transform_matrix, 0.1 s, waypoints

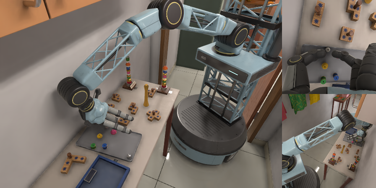R 862 -5 730, -35 -13 -93, -67 73 14, 16, tips 0 -21 158, 30 122 160, 0 18 160, -30 125 157. Base. Camera 1022 551 1357, -42 -65 -63, -84 55 -1
matrix: -0.659 -0.667 -0.348 0.862 -0.669 0.731 -0.134 -0.005 0.344 0.145 -0.928 0.730; gripper: 0.016; thumb: 0.000 -0.021 0.158; index: 0.030 0.122 0.160; middle: 0.000 0.018 0.160; ring: -0.030 0.125 0.157
base: 0.000 0.000 0.000

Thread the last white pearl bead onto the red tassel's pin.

matrix: -0.659 -0.667 -0.348 0.859 -0.669 0.731 -0.134 -0.008 0.344 0.144 -0.928 0.717; thumb: 0.000 -0.020 0.158; index: 0.030 0.126 0.156; middle: 0.000 0.019 0.159
base: 0.000 0.000 -0.001
